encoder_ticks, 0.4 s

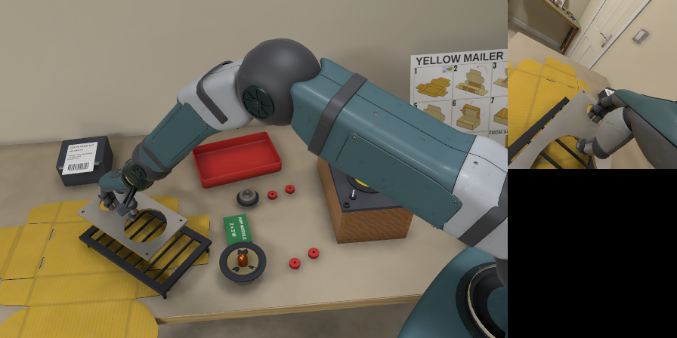R joints -8 67 73 0 1, 764 113 112, 6 2 -100, 99 13 6, 38, tips 16 20 124, 23 73 125, 6 73 125. Torso joints 795. Base. Camera 110 386 839, 49 -53 -69, -75 -66 -3
1958,2808,2874,2048,2057,38,16,20,124,23,73,125,6,73,125,795,0,0,2048

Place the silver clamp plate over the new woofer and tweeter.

2016,2691,2972,2073,2058,23,17,41,119,23,62,123,6,63,122,795,0,0,2048
